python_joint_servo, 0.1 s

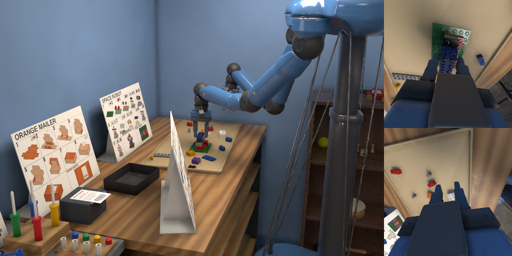R joints 40 12 112 0 -114 53, 414 -491 136, 13 -10 -99, -99 3 -13, 30. L joints -41 39 57 0 -96 -52, 519 -162 78, 0 0 -100, -100 4 0, 43. Torso joints 715. Base. Camera 250 1839 706, 15 -95 -28, -99 -16 0
right.servo_j([0.690, 0.207, 1.950, 0.002, -1.993, 0.922])
right.gripper.move(0.030)
left.servo_j([-0.711, 0.688, 0.996, -0.003, -1.684, -0.905])
left.gripper.move(0.043)
torso.move(0.715)
base.move(0.000, 0.000, 0.000)

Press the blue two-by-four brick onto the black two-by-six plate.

right.servo_j([0.690, 0.207, 1.948, 0.002, -1.991, 0.922])
left.servo_j([-0.710, 0.689, 1.021, -0.003, -1.710, -0.906])
